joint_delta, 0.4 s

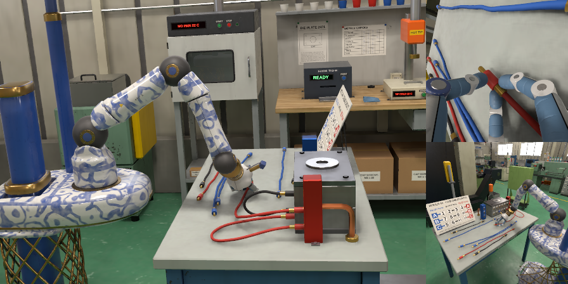R joints -3 52 -10 109 94 58 25, 557 149 860, 28 75 -59, -21 -56 -80, 16, tips 0 -22 144, 12 4 144, -12 5 144. Torso joints 558. Base. Camera 542 -1727 1525, -5 97 -26, 100 4 -6

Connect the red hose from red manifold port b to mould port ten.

R549542524491528583437485t500500500i494499497m506499498
